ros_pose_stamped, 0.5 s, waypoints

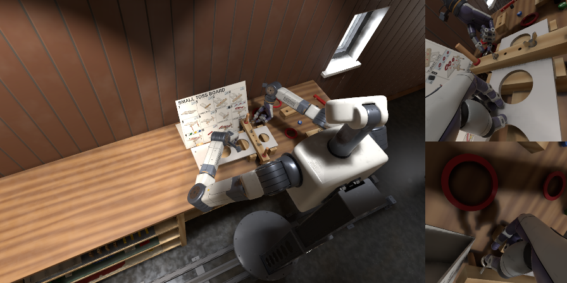R 579 -98 83, -5 76 -64, -33 -62 -71, 2, tips 17 35 124, 16 61 125, 6 44 74, -10 40 66, -21 39 60. L 481 112 80, 5 -10 -99, -49 86 -11, 13, tips 16 -33 124, 21 -61 126, 4 -61 125, -13 -62 122, -27 -64 109. Base. Camera -200 616 1362, 48 -27 -84, -40 -91 6
right_pose: {position: {x: 0.5785, y: -0.0977, z: 0.0833}, orientation: {x: -0.896, y: 0.140, z: 0.094, w: 0.411}}
right_gripper: {position: 0.0017}
right_thumb: {thumb_x: 0.0170, thumb_y: 0.0354, thumb_z: 0.1239}
right_index: {index_x: 0.0156, index_y: 0.0606, index_z: 0.1253}
right_middle: {middle_x: 0.0063, middle_y: 0.0436, middle_z: 0.0741}
right_ring: {ring_x: -0.0100, ring_y: 0.0400, ring_z: 0.0658}
right_little: {little_x: -0.0211, little_y: 0.0387, little_z: 0.0596}
left_pose: {position: {x: 0.4806, y: 0.1115, z: 0.0805}, orientation: {x: -0.257, y: 0.965, z: -0.055, w: 0.012}}
left_gripper: {position: 0.0128}
left_thumb: {thumb_x: 0.0161, thumb_y: -0.0331, thumb_z: 0.1245}
left_index: {index_x: 0.0211, index_y: -0.0609, index_z: 0.1259}
left_middle: {middle_x: 0.0044, middle_y: -0.0610, middle_z: 0.1251}
left_ring: {ring_x: -0.0127, ring_y: -0.0618, ring_z: 0.1219}
left_little: {little_x: -0.0272, little_y: -0.0638, little_z: 0.1094}
base: {forward: 0.0000, left: 0.0000, turn_left: 0.000}

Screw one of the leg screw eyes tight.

right_pose: {position: {x: 0.5816, y: -0.1067, z: 0.0832}, orientation: {x: -0.831, y: -0.359, z: -0.138, w: 0.402}}
right_gripper: {position: 0.0037}
right_thumb: {thumb_x: 0.0154, thumb_y: 0.0334, thumb_z: 0.1239}
right_index: {index_x: 0.0155, index_y: 0.0611, index_z: 0.1253}
right_middle: {middle_x: 0.0063, middle_y: 0.0435, middle_z: 0.0742}
right_ring: {ring_x: -0.0101, ring_y: 0.0401, ring_z: 0.0652}
right_little: {little_x: -0.0208, little_y: 0.0388, little_z: 0.0596}
left_pose: {position: {x: 0.4786, y: 0.1138, z: 0.0618}, orientation: {x: -0.255, y: 0.966, z: -0.052, w: 0.010}}
left_gripper: {position: 0.0279}
left_thumb: {thumb_x: 0.0123, thumb_y: -0.0185, thumb_z: 0.1266}
left_index: {index_x: 0.0211, index_y: -0.0611, index_z: 0.1253}
left_middle: {middle_x: 0.0044, middle_y: -0.0608, middle_z: 0.1244}
left_little: {little_x: -0.0270, little_y: -0.0638, little_z: 0.1094}
base: {forward: 0.0000, left: -0.0001, turn_left: 0.000}
